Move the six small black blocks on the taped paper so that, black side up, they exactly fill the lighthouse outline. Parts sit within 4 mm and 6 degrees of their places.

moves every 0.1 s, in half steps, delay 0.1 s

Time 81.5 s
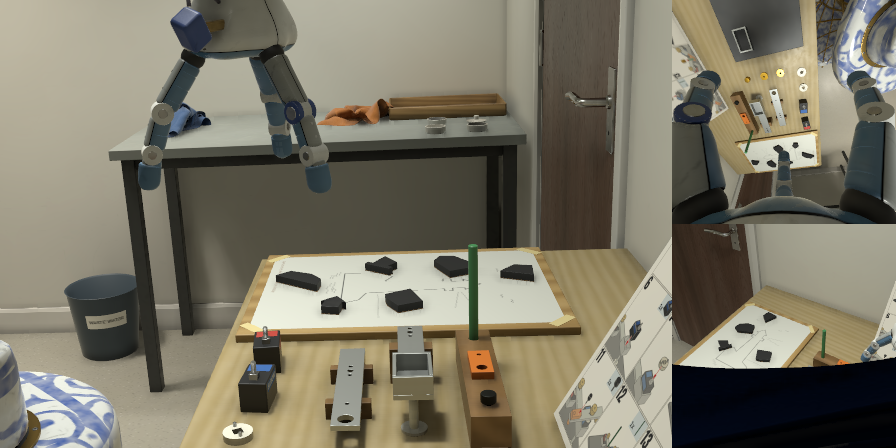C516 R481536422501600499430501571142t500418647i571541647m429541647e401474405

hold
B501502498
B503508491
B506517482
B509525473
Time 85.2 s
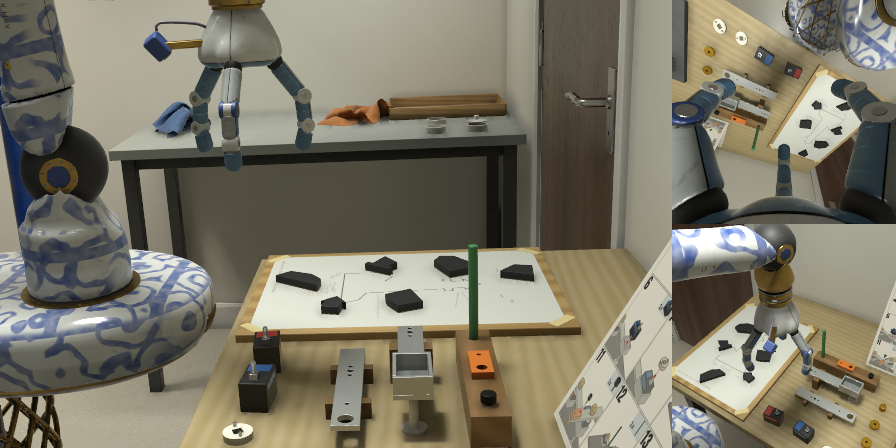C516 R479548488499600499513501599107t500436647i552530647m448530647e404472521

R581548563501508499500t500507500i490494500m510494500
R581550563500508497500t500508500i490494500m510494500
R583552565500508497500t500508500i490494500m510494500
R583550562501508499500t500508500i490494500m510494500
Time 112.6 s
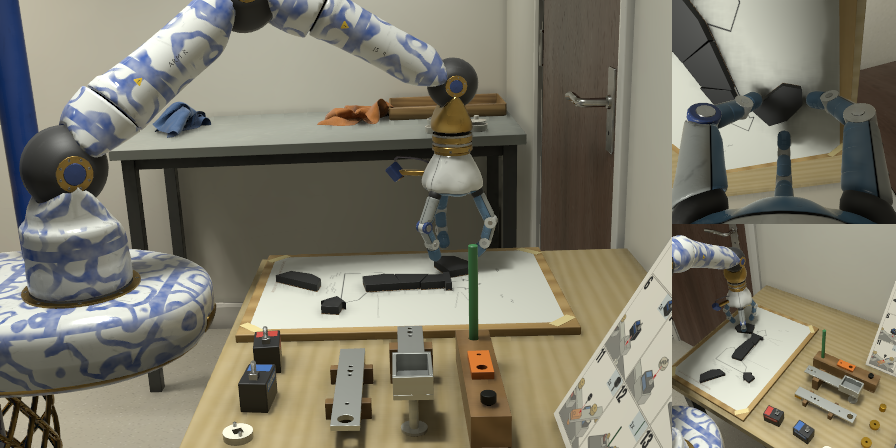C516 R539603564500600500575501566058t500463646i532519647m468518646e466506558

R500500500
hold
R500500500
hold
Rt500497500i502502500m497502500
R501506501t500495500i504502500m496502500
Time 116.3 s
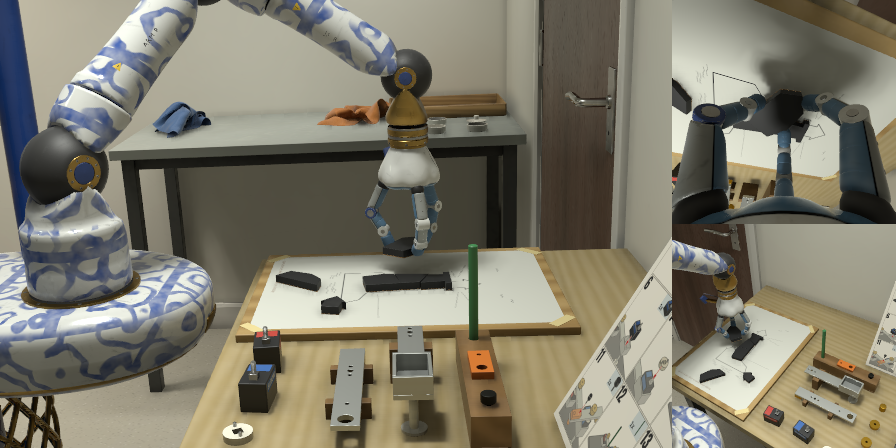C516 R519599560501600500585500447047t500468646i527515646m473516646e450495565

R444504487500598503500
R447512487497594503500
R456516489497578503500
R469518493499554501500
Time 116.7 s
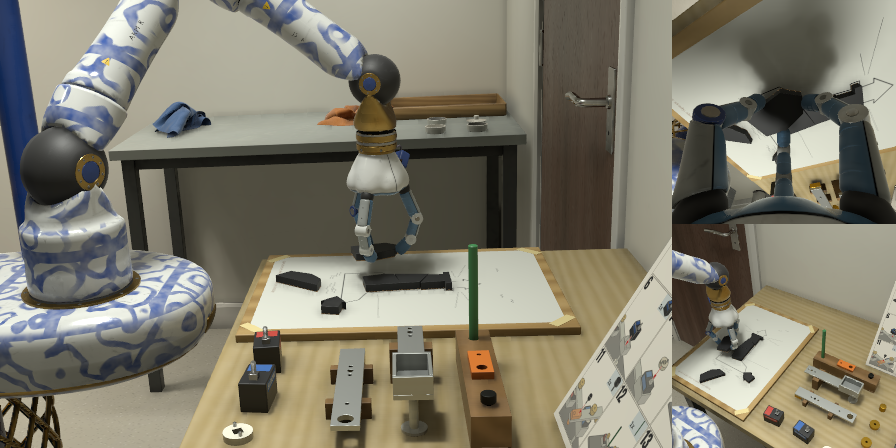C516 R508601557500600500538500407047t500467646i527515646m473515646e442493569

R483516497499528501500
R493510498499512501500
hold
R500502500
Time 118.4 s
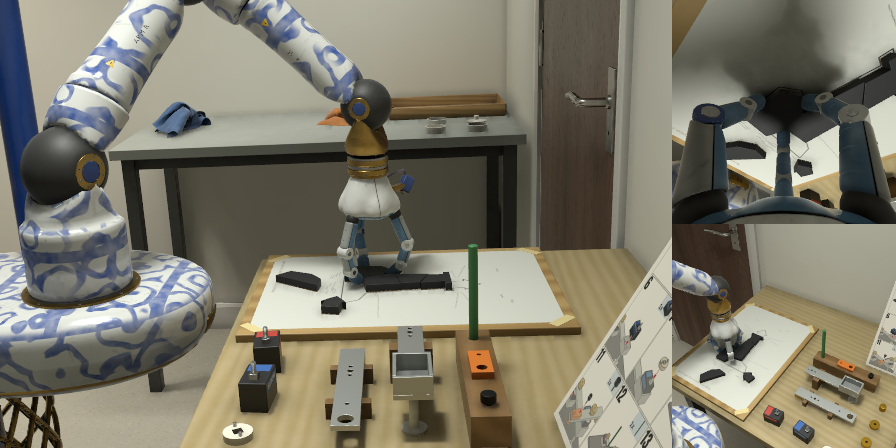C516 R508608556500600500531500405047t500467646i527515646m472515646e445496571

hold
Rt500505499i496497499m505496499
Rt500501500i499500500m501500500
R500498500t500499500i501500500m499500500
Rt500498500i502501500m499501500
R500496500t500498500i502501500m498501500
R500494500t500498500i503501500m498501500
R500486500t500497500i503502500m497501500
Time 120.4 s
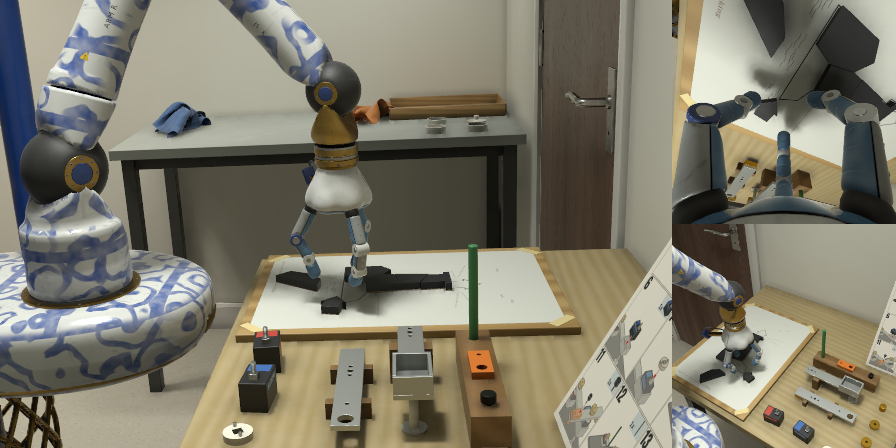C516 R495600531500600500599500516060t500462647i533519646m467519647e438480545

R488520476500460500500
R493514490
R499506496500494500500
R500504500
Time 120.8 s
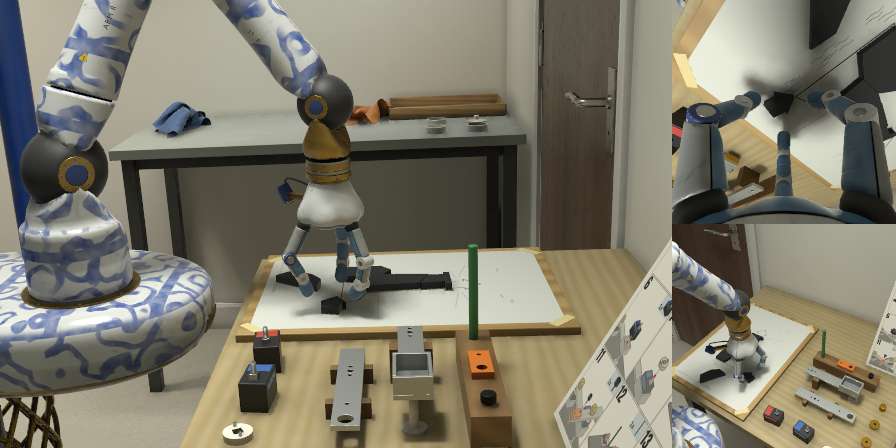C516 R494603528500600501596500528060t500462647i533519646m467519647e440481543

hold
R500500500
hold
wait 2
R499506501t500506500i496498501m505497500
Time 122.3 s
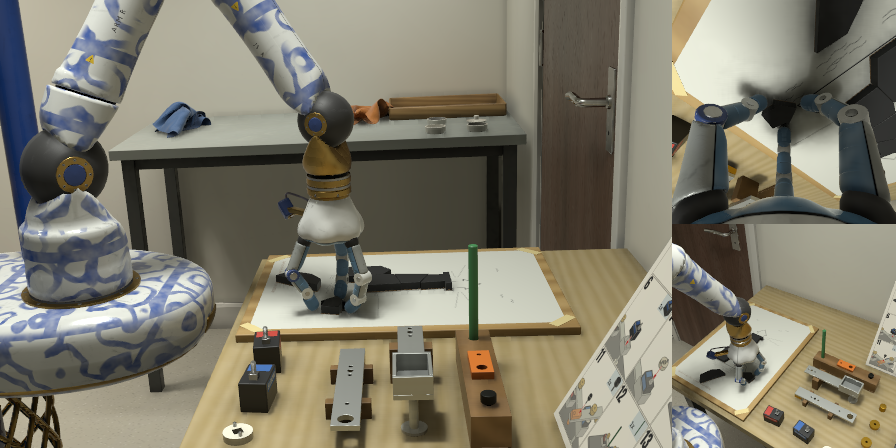C516 R493608529500600500596500528046t500469646i527516647m473516647e444483544

Rt500502500i498498500m502498500
Rt500508500i493496500m507496500
Rt500511500i490494500m510494500
Rt500501500i498499499m502499499
Rt500504499i493496498m507496498
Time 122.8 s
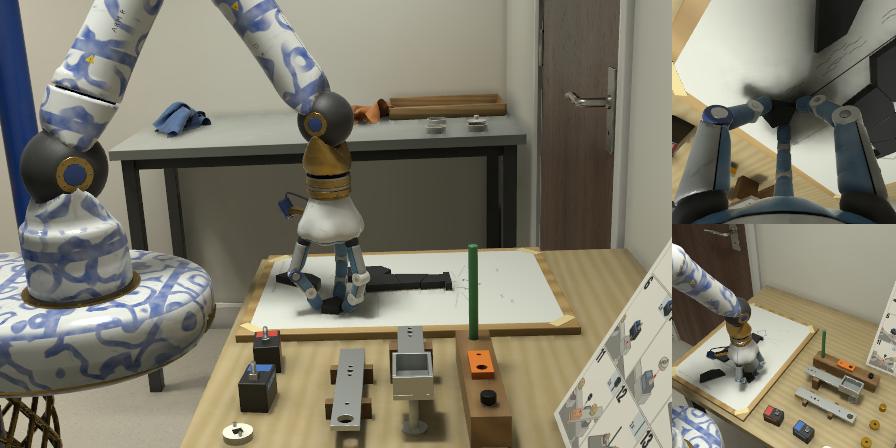C516 R493608529500600500596500528031t500477647i520512647m480512647e444483544

Rt500507497i490494495m509495495
Rt500509497i489493495m511494495
Rt500505498i493496497m507497497
Rm506497498
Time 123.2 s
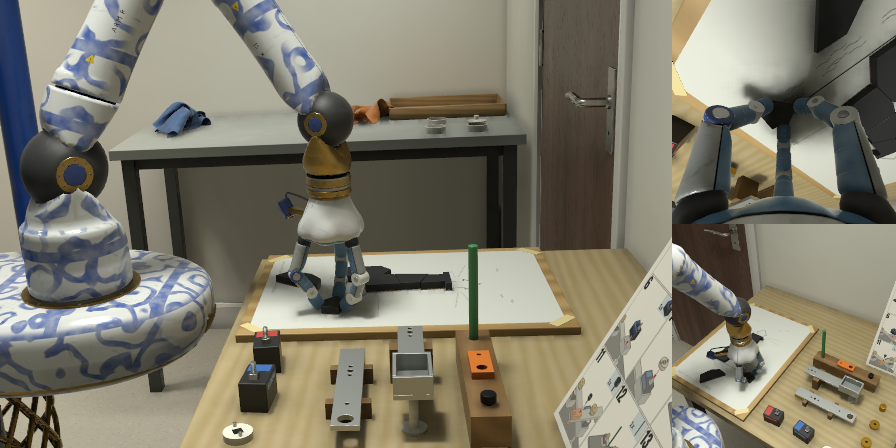C516 R493608529500600500596500528028t500477646i519511646m482510645e444483544

hold
hold
R500486500
R501470501
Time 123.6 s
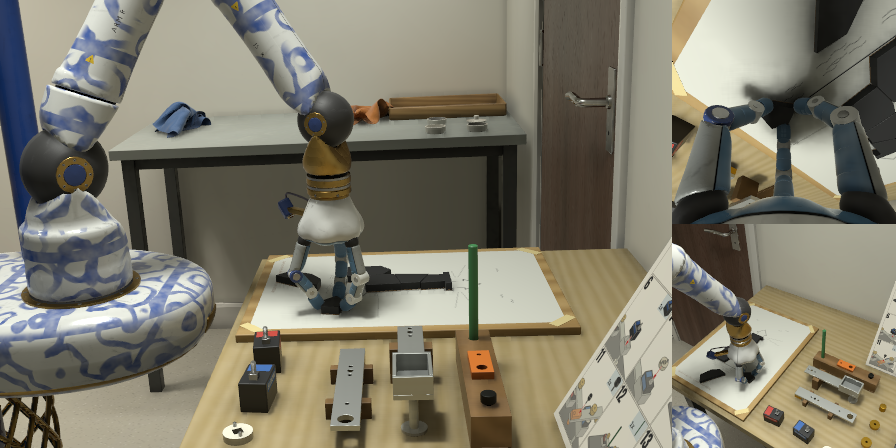C516 R494607529500600501596500528028t500477646i519511646m481510646e443482544

R513454505500510500500e473488506
R528448509499524501500
R557464520499546501500
R585486530499566501500t500506498i492495497m508497497
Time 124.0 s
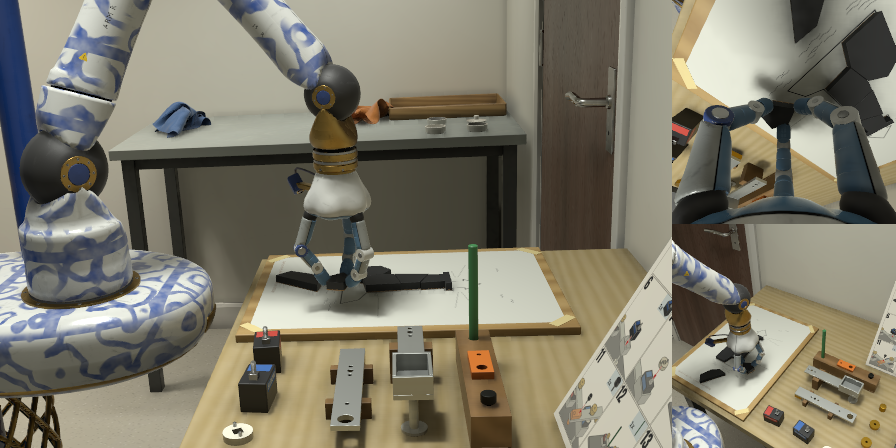C516 R499598531500600500599500511028t500477646i519511646m481510646e440482546

R604500537499580501500t500507498i491495496m509496497
R609500537500584500500t500507497i490494495m510496496
R612500538501588499500
R612502538500588500500
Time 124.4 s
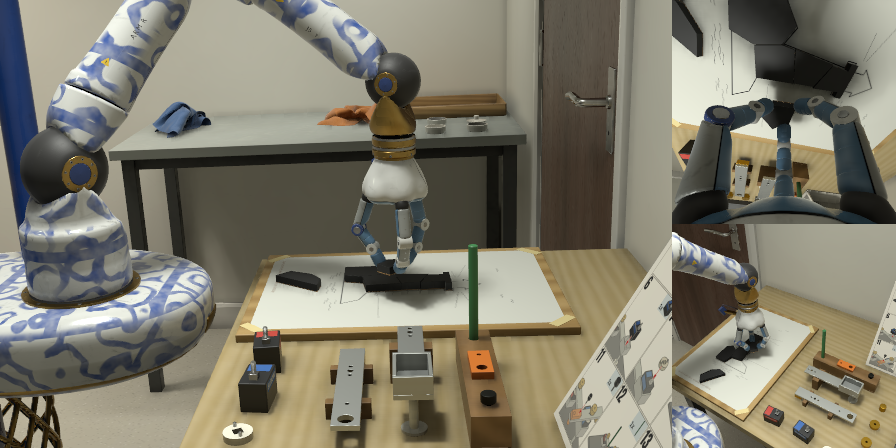C516 R525597539499600500584501446027t500478646i519511646m482511646e455494557

R605508536499584499500
R595516534500576497500e561582530
R573524525500558497500e549568520
R545528516501536499500
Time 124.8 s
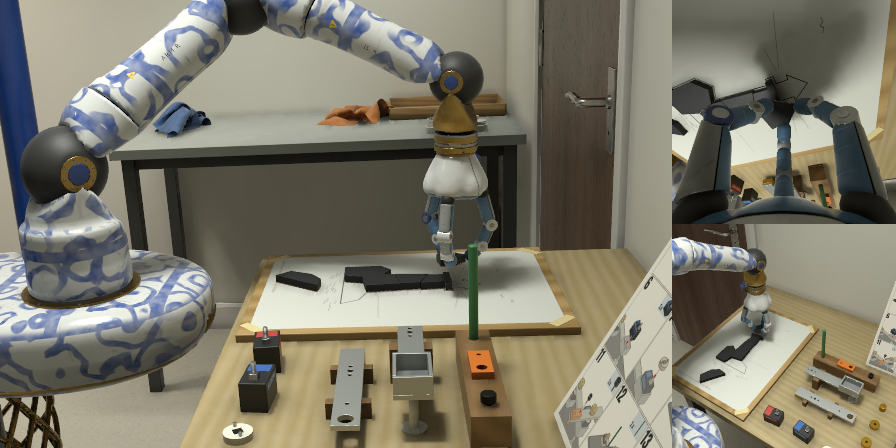C516 R542601545499600499549500413027t500478646i519511646m482511646e467510563

R522520506501518499500
hold
R501502499
R499500499500500497500
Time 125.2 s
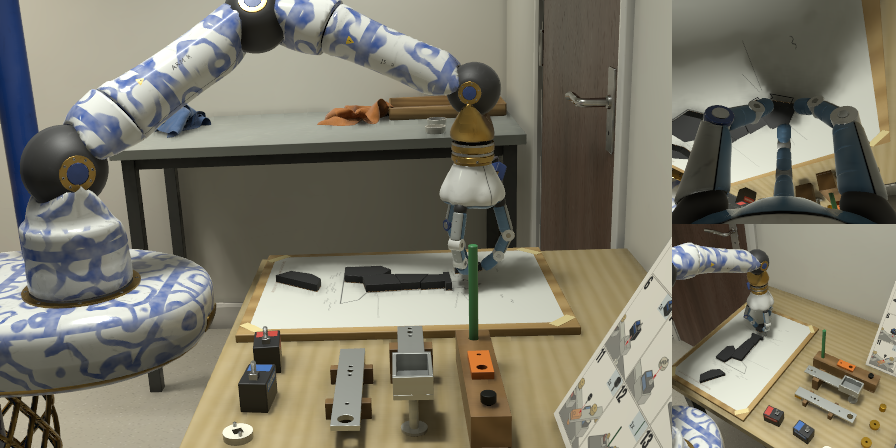C516 R544603545499600500545500411027t500478646i519511646m482511646e470513563

hold
hold
hold
R500506500
R499514499
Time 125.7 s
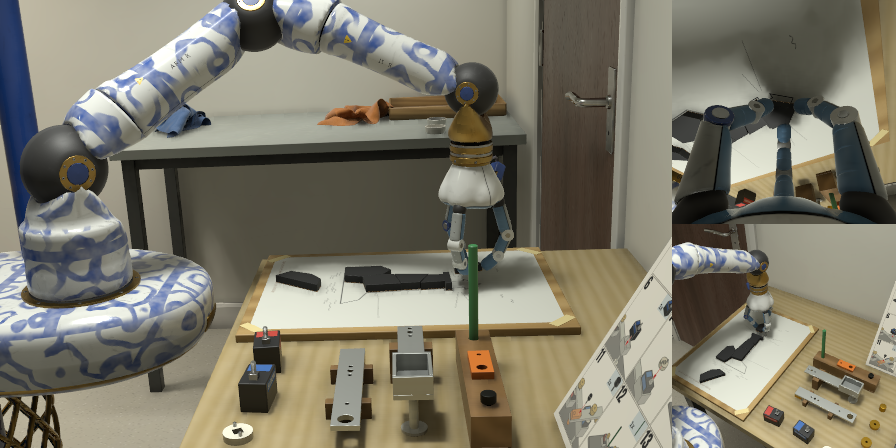C516 R544603545500600500545500411027t500478646i519511646m482511646e469513563

R499518499
R497518500
R496514501
R494510500
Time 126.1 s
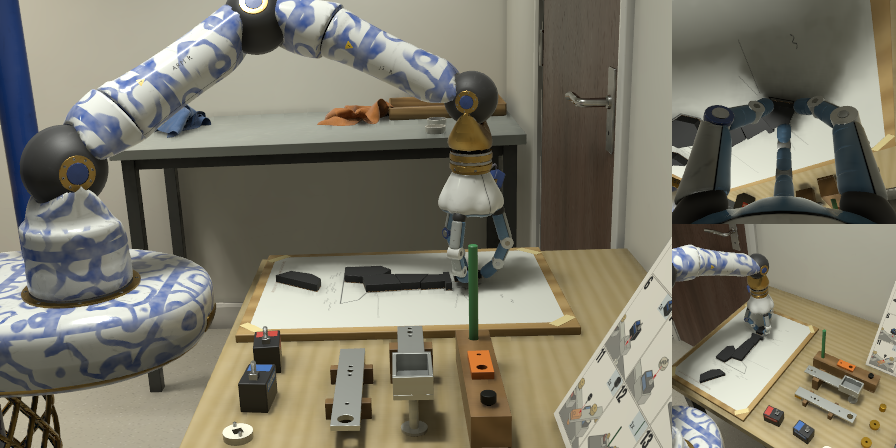C516 R543607545500600500545500411027t500478646i519511646m482511646e470514564

R497506500
hold
R500502500
hold
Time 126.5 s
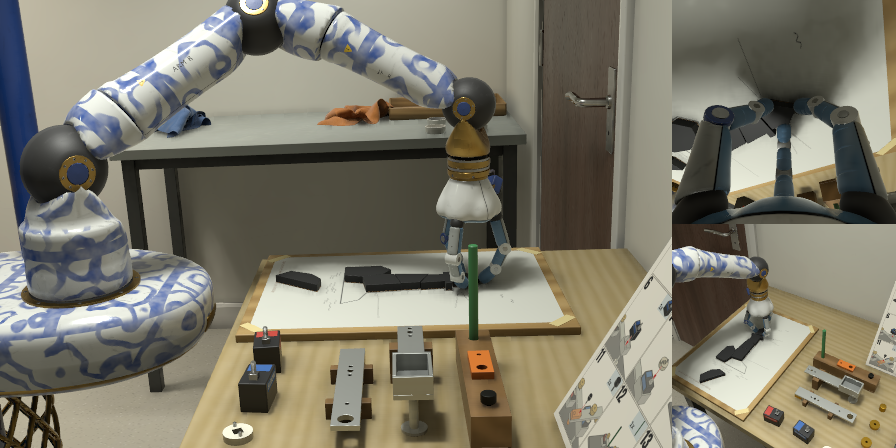C516 R543608545500600500545500411027t500478646i519511646m482510646e470514564

hold
Rt500505498i492496497m507497497
R500498500t500502499i497499499m502499499
Rt500499500i501500500m499500500
R500498500t500499500i501501500m499501500
R500496500t500498500i502501500m499501500
R500494500t500498500m498501500
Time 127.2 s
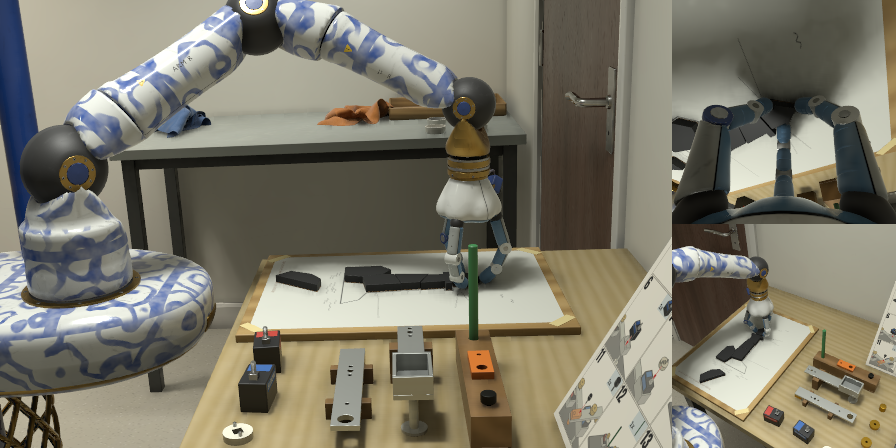C516 R543608545500600500545500411031t500476646i521512646m480511646e470514564

R500486500t500498500
R497476500t500499500i501501500m497501500
R484458501500492500500t500499500i502501500m497502500
R465450500500478500500t500499501
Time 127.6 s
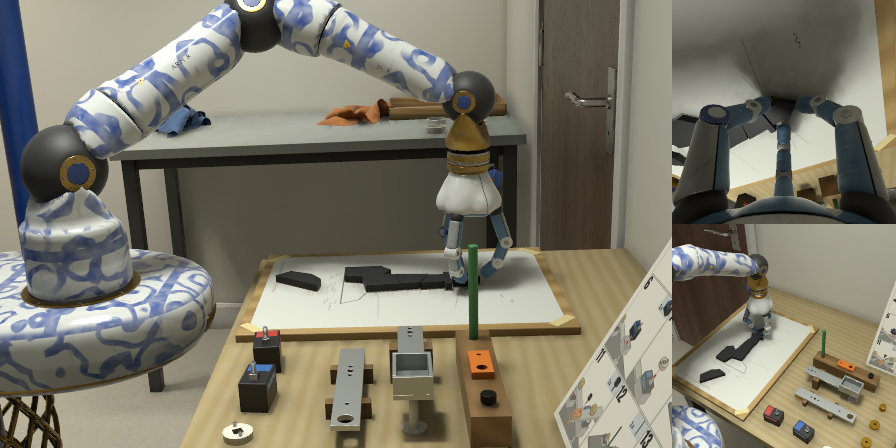C516 R542603546500600500547500412035t500474646i522513646m478513646e468511564

R433462502500456500500m498501501
R405484504500438500500t500499501e432432501
R385496506500424500500t500499500i501501501
R378498507499420501500
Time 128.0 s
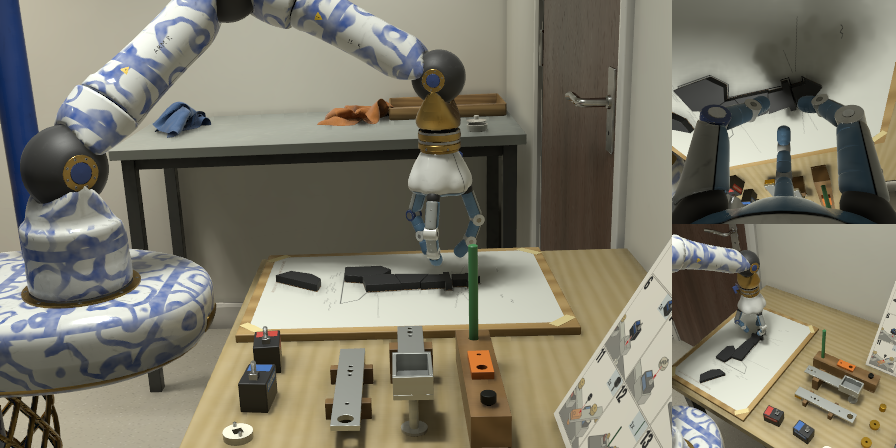C516 R527598546501600500573499432038t500473647i523513646m476514647e454496563

R374498506499416501500
R374500506499418501500
R378506505500420503500
R391514504500428503500
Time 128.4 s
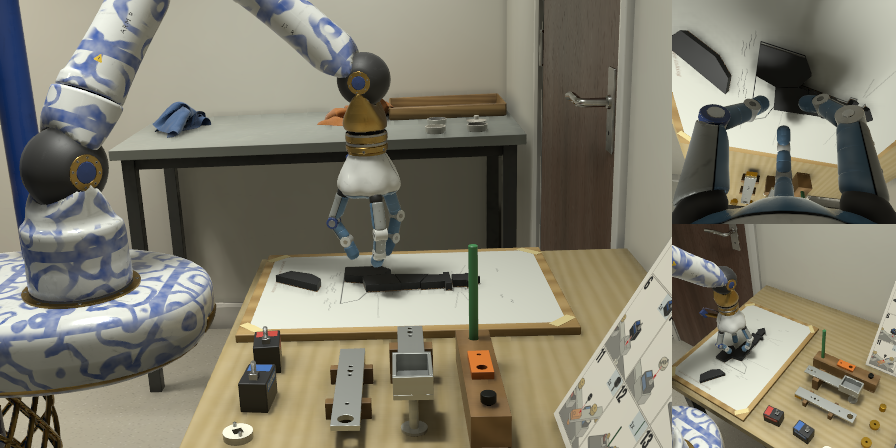C516 R498598548501600500600499491040t500472647i524514647m476514647e437482554

R418520503500446503500
R448522503499466501500
R476518503499484501500
R493510501499494501500
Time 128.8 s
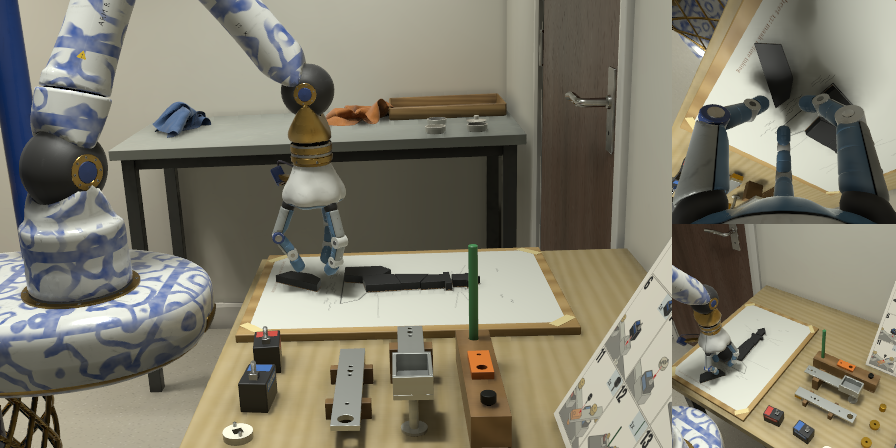C516 R486602549501600500598499519040t500472647i524514647m476514647e432479549

hold
hold
hold
R499508501t500495500i505502500m495503500
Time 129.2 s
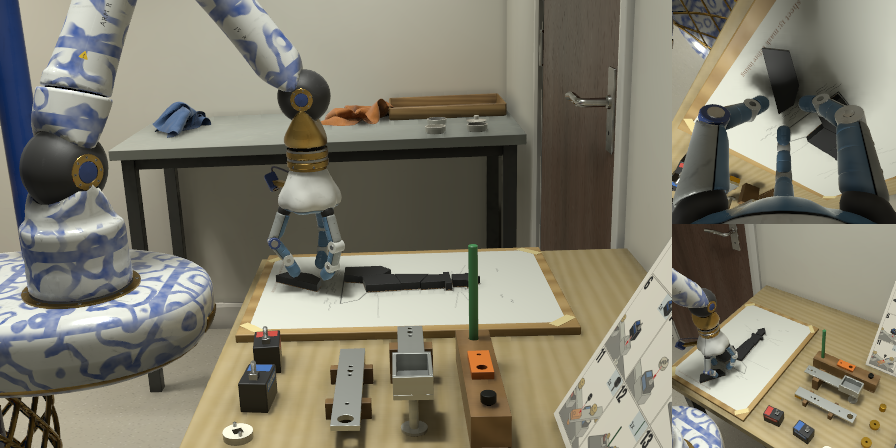C516 R486603549500600500598500520040t500472647i524514647m476514647e432479550

R500514503500498500500
R500520503m496503500
R500520500t500498500
R499516499
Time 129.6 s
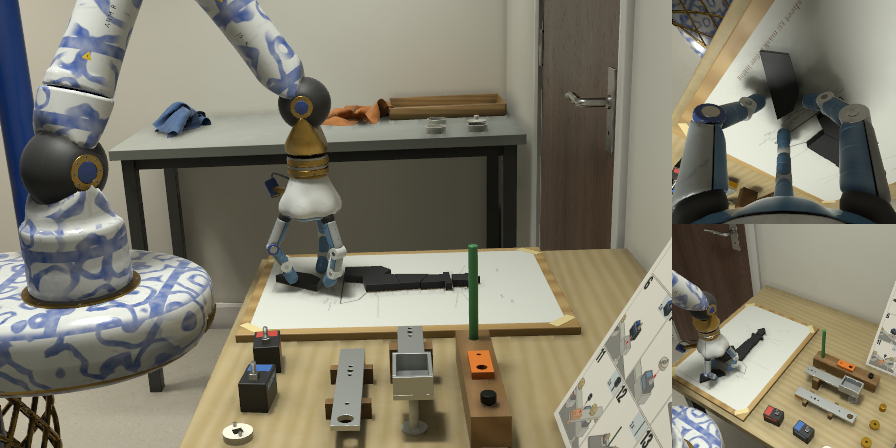C516 R486607549500600500598500521050t500467647i529516647m471517647e435481552

R500510500
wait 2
R500500500
hold
Rt500503500i496499500m503498500
Rt500508500i492496500m508495500
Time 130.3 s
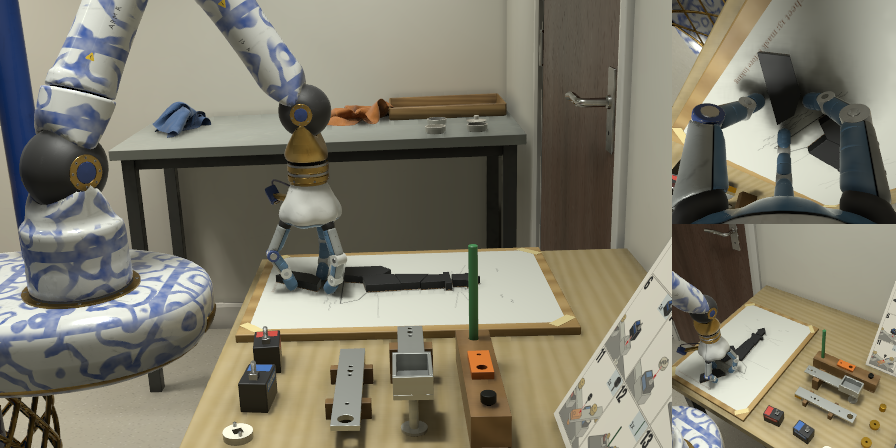C516 R486608549500600500598500521051t500467647i529516647m471517647e436481552

Rt500512500i489494500m511494500
Rt500512500i490494500m510494500
Rt500504499i494497498m505497498
Rt500505497i491494495m507496496
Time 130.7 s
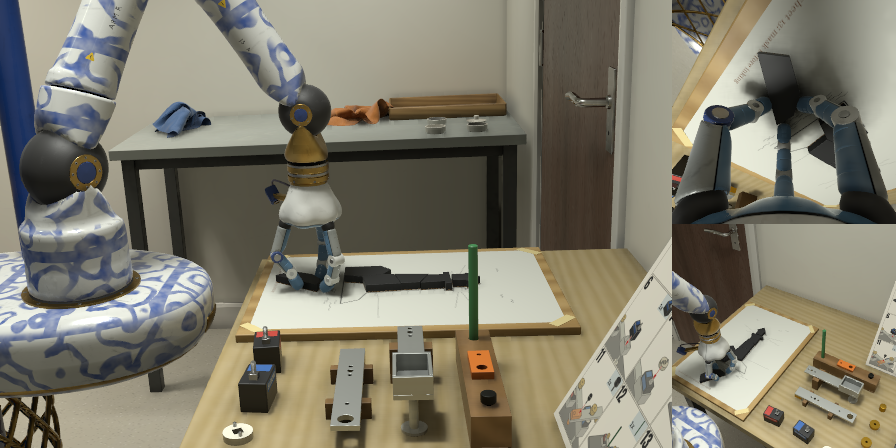C516 R486608549500600500598500521029t500477647i520513648m482510647e436481552

Rt500507496i488492493m508495495
Ri491492495
Rt500509497i492491496
hold
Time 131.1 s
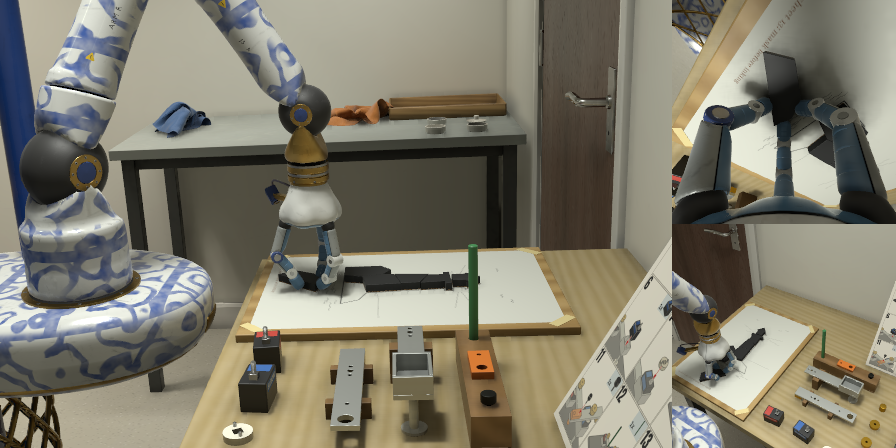C516 R486608549500600500598500521025t500477646i517513646m486508644e436481552

Ri493490496
R500496500
R500484500
R501472499500502500500e479490495
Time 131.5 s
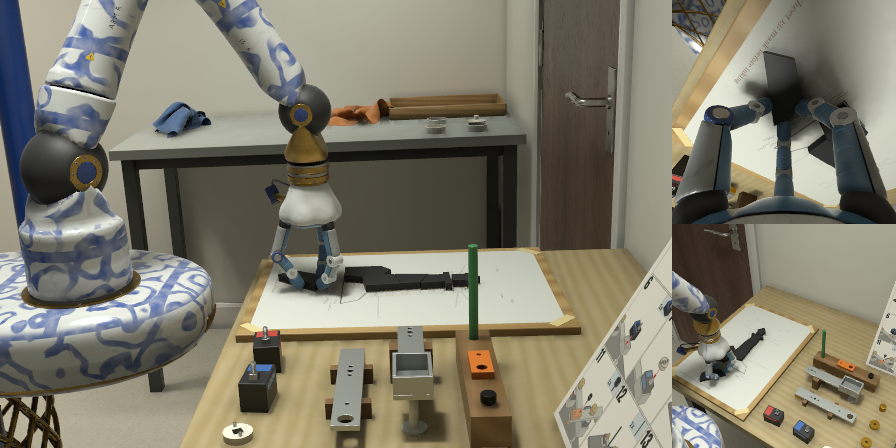C516 R486608549500600500598500521024t500477646i518512646m486508644e435481551

R506464492500512500500
R513464485500526500500t500510496i494489496m504497499
R528474471501552501500
R541490462500574503500
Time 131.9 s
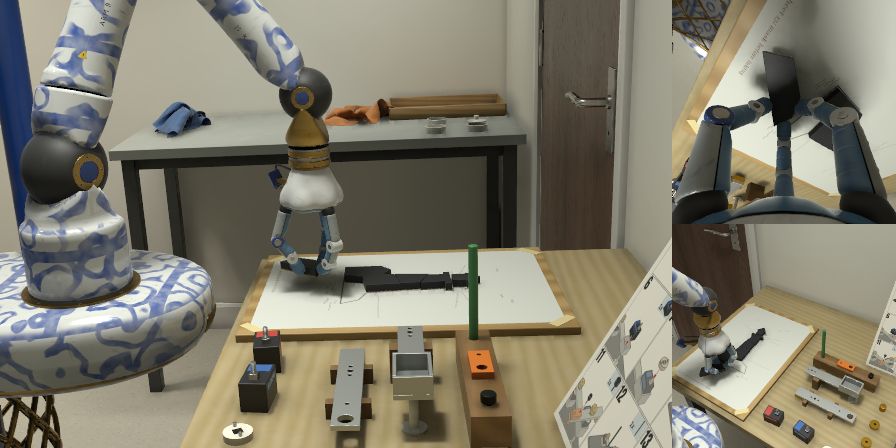C516 R489600546500600500600500501024t500476646i518511646m487508644e432479550

R548500452499586501500
R547504453499584501500
R534510463500564500500e535524525
R521516478499540499500
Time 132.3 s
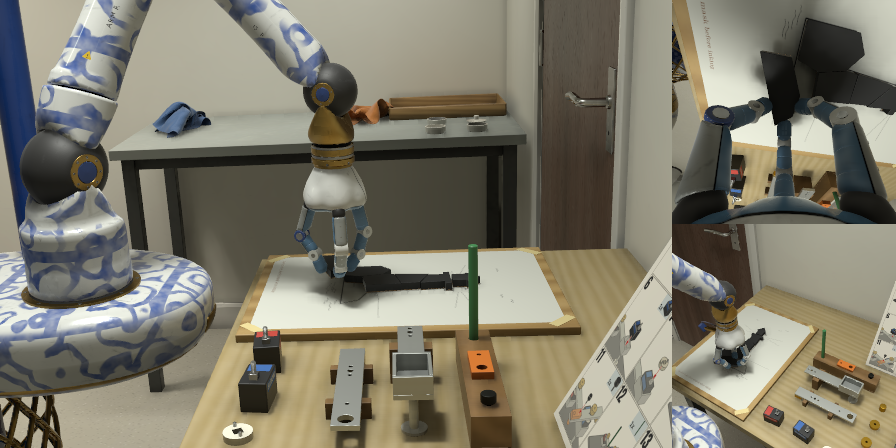C516 R498601537499600500585501447024t500476647i519511646m487508644e440484555

R510514490499520499500m502497498
hold
R500502500
hold
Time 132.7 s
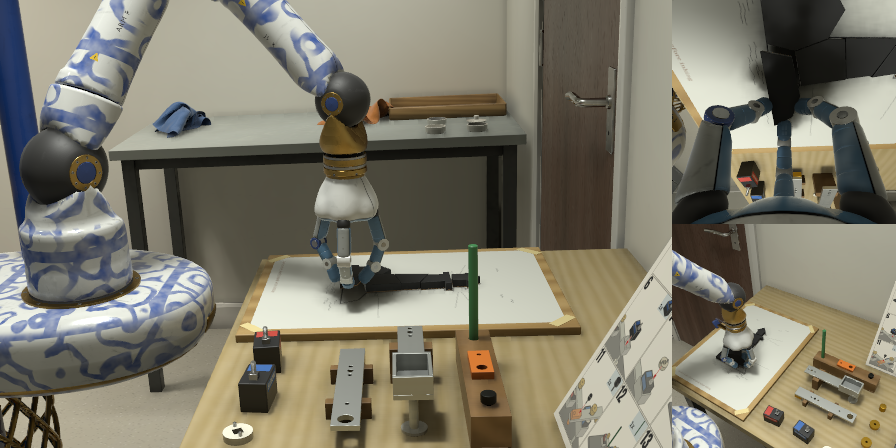C516 R499603536500600500580500440024t500476647i519511646m487508644e442486556

R500500500
hold
Ri493489495m501497499
hold
R500500500
R500506500500504500500
R500512500500508500500
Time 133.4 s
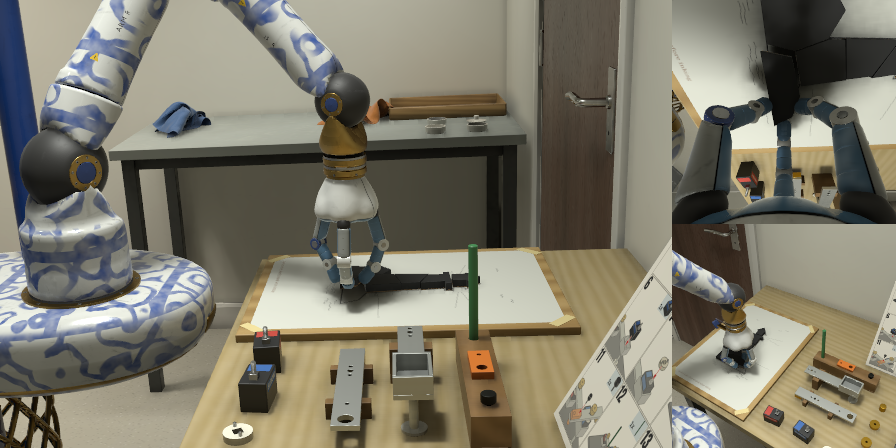C516 R499604536500600500579500439025t500476647i519511646m486508644e443486557

R499518501500508500500
R500518503
R503516503
R504510504
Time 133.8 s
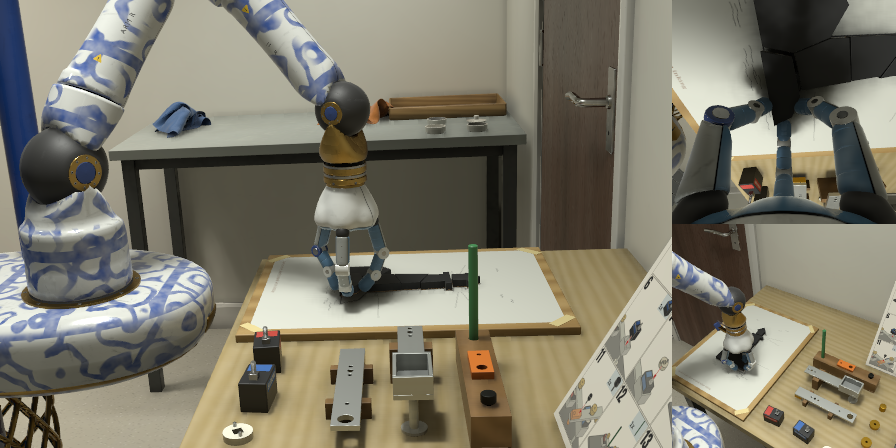C516 R499607536500600500577500436025t500476647i519511646m486508644e445488558

R503506503
Ri493490496m501496499
R500502500
hold
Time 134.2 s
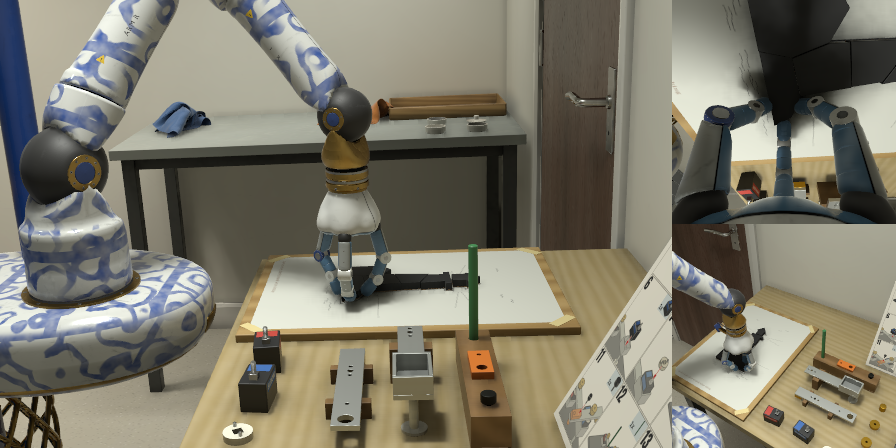C516 R500608537500600500577500436025t500476647i519511646m486508644e446489558

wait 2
Rt500505498i497495498m500498499
Rt500501500i499500500m501500500
Rt500499500i501500500m499501500
Rt500498500i502500500m498501500
Rt500498500i502500500m497501500
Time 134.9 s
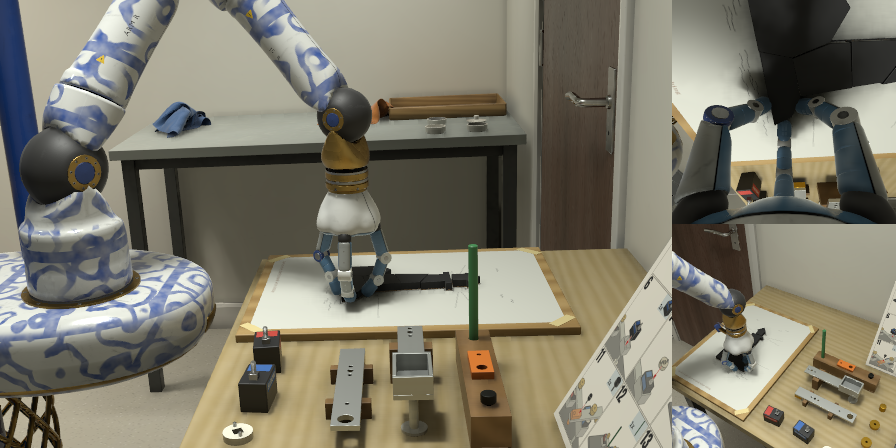C516 R500608537500600500577500436029t500474647i520513647m485509644e446489558

Rt500497500i503501500m497501500
Rt500495500i506503500m493504501
Rt500496500i507503500m492504502
Rt500499500i507503500m493504502
Ri505502500
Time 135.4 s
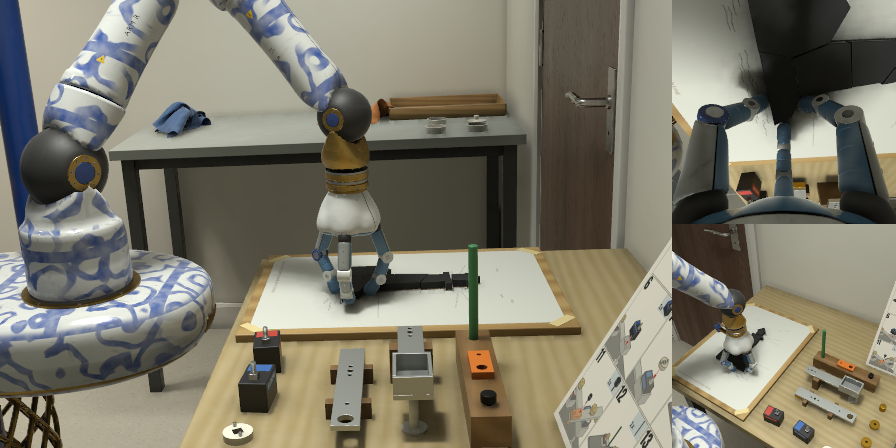C516 R500608537500600500577500436041t500470647i525515646m478513646e446489558

R500492500
R499478499m499501500
R497460500i499499500m499501500
R494442500i497499500
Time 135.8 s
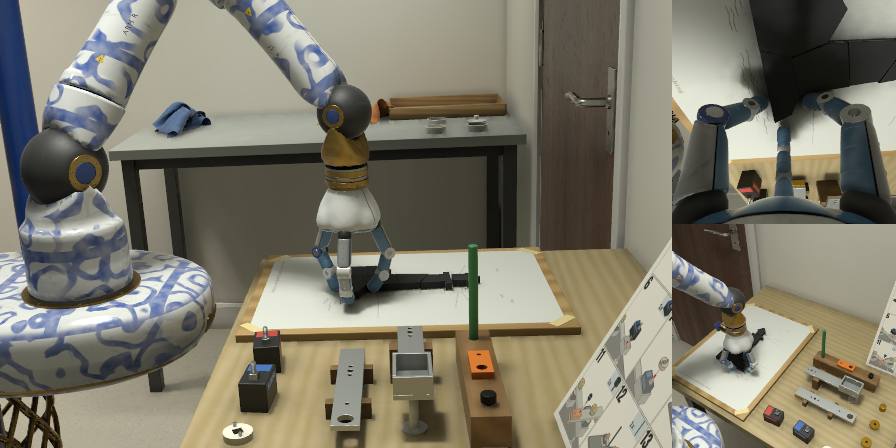C516 R499604537500600500577500436045t500471647i529516646m475514646e443486557

R484426498
R473414495i498499500
R462410495
R453416494e416458431
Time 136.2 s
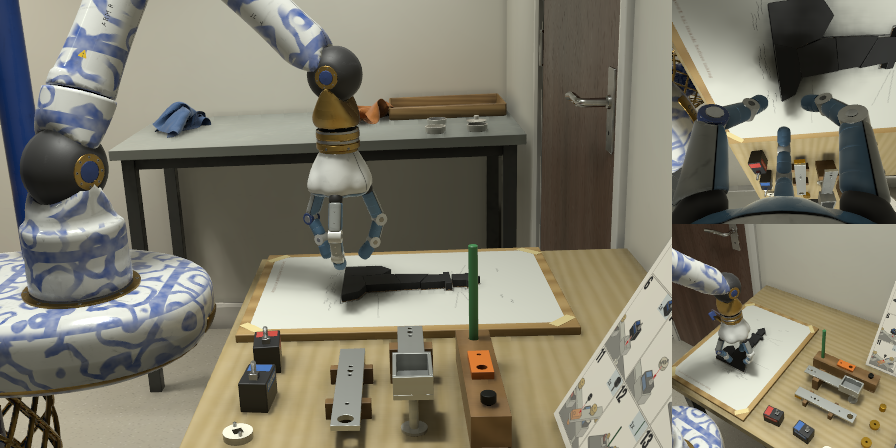C516 R496589536500600500577500436043t500471647i526515646m474515646e428478549

R453432494e426468418
R459454494e445478409
R472474496e467488427
R487488498499500501500
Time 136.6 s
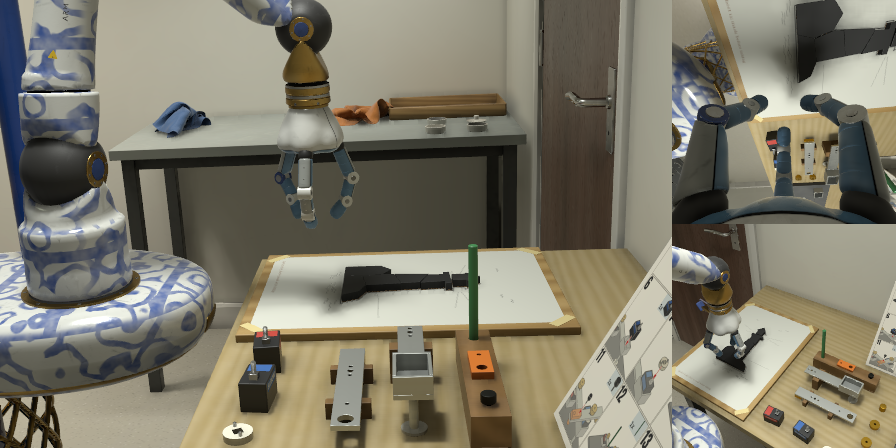C516 R487577535501600501577500436043t500471647i526515646m474515646e416473531

R496496501
hold
hold
hold
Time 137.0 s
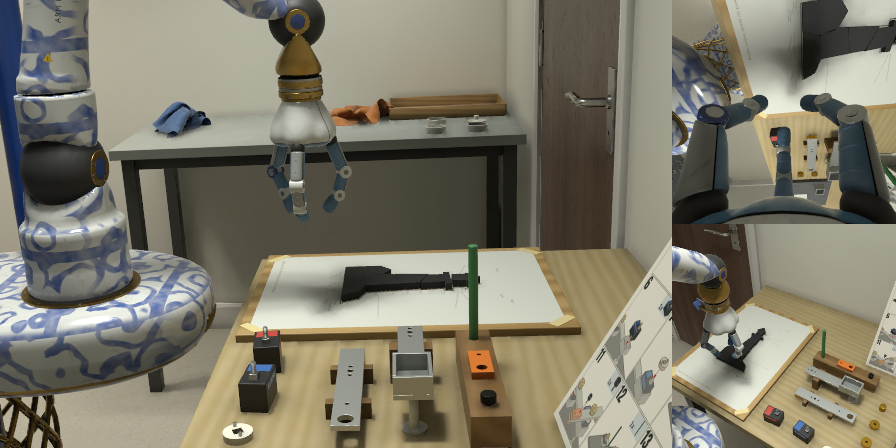C516 R486576535500600500577500436043t500471647i526515646m474515646e416473530

hold
hold
hold
hold
